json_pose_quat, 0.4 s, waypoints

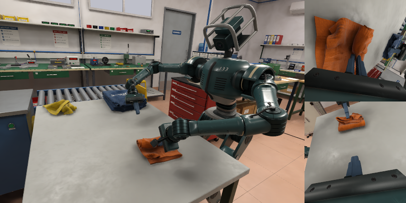R 490 -207 874, 9 76 -64, 99 -12 0, 0. L 517 94 842, -9 -70 -71, -9 -70 70, 6. Base. Camera 910 641 1274, -49 -81 -33, -86 50 6
{"right": {"position": [0.490, -0.207, 0.874], "rotation": [0.283, -0.677, -0.601, -0.317], "gripper": 0.000}, "left": {"position": [0.517, 0.094, 0.842], "rotation": [0.380, 0.923, -0.061, -0.024], "gripper": 0.006}, "base": [0.000, 0.000, 0.000]}

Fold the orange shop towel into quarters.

{"right": {"position": [0.491, -0.156, 0.871], "rotation": [0.295, -0.671, -0.596, -0.327]}, "left": {"position": [0.518, 0.095, 0.844], "rotation": [0.384, 0.921, -0.060, -0.025], "gripper": 0.007}}
